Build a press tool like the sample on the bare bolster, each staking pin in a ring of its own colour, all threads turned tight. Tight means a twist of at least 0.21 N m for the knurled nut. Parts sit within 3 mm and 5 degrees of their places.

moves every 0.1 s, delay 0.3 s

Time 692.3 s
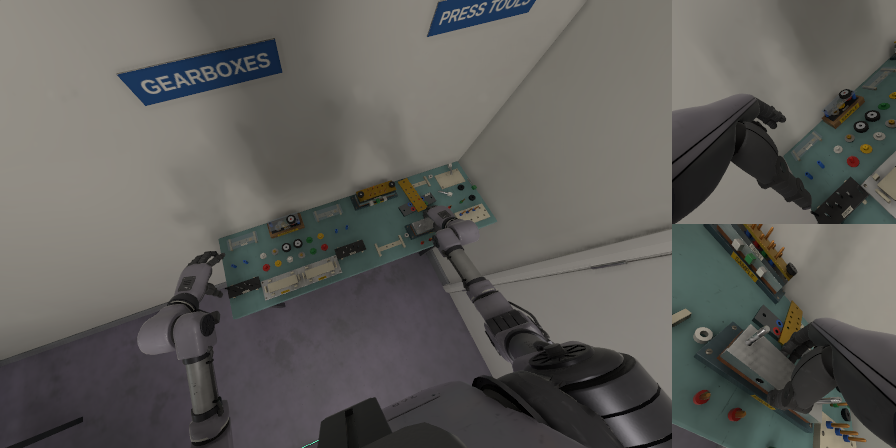C569 R603727336517598509466497594048t514515625i523577626m505578625r486578622l467571609e604647235 L415679274501597523510523403096t515512623i526395624m505394625r484394622l460398603e447652167

Rt500494499i501506500m500506500r499506500l498508500
Rt500492499i501506500m500507500r499507500l498509500
Rt501496500i500503500m500504500r500504500
R500499500t501500501m500501500r500501500l499504500
R500493500i500499500m500499500r500498500
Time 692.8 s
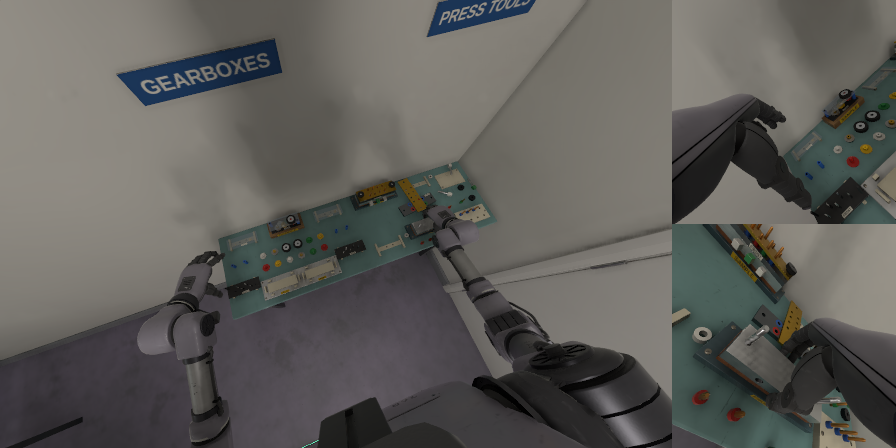C569 R603727336517598509466497594057t514511624i524582626m505583625r486583622l466578610e604647235 L415679274501597523510523403096t515512623i526395624m505394625r484394622l460398603e446652167

R501488500t500502500m500498500
R501490500r500499500
hold
hold
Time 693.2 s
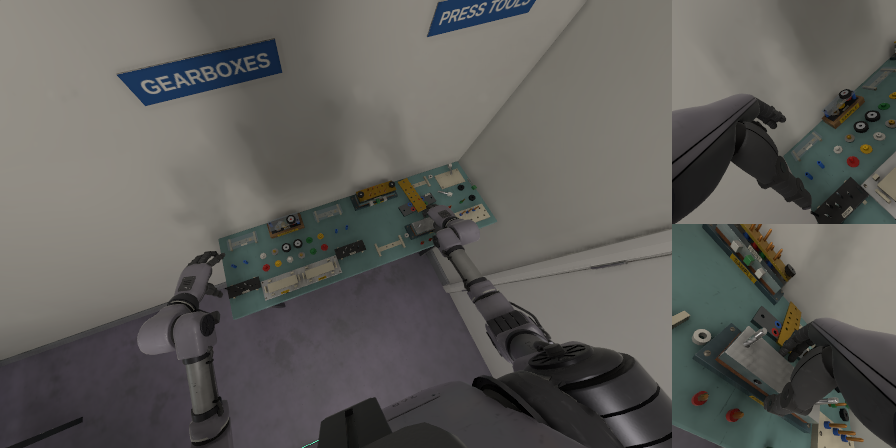C569 R603725336517598510466497594060t515509625i524584626m505585625r486584622l464583609e605647235 L415679274501597523510523403096t515512623i526395624m505394625r484394622l460398603e446652167

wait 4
R500500499
hold
hold
hold
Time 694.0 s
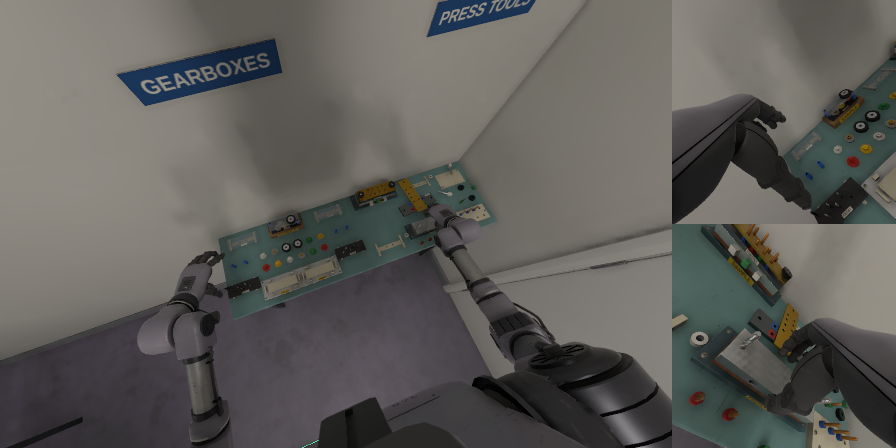C569 R604724336517598509466497594059t515510624i524583626m505583625r486584622l464584609e606646234 L415679274501597523510523403096t515512623i526395624m505394625r484394622l460398603e446652167

R501494500499507502500
R503488499498513504500
R504484499498517505500
R505483499498518505500
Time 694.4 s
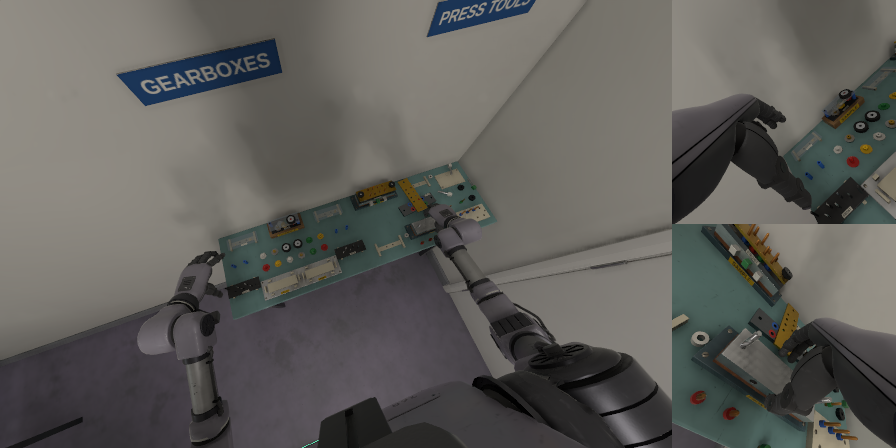C569 R604724335517598509466497594059t515510624i524583626m505583625r486584622l464584609e606646234 L415679274501597523510523403096t515512623i526395624m505394625r484394622l460398603e446652167

R504484498498518506500
R505484498499517506500
R505484498499517505500
R504484498499517505500
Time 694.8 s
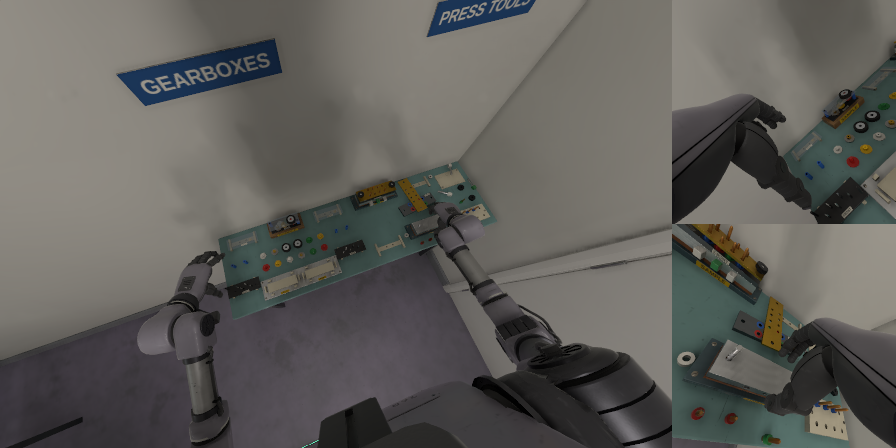C569 R605717335511599503490498599058t515510624i524583626m505583625r486584622l464583609e609645232 L415679274501597523510523403096t515512623i526395624m505394625r484394622l460398603e446652167

R504484498500517505500
R504485499500516505500
R503491499500510503500
hold
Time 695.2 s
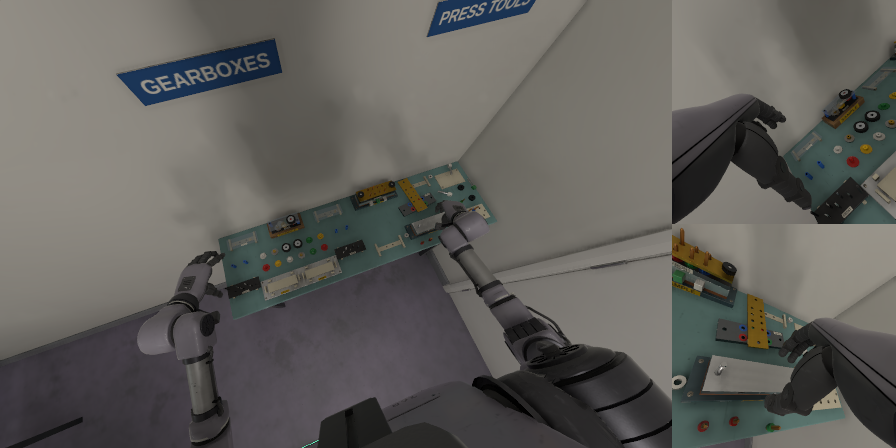C569 R606711334504600500514500599058t515510624i524583626m505583625r486584622l464583609e612643231 L415679274501597523510523403096t515512623i526395624m505394625r484394622l460398603e446652167

hold
hold
B500499501
B497495506
B493488517
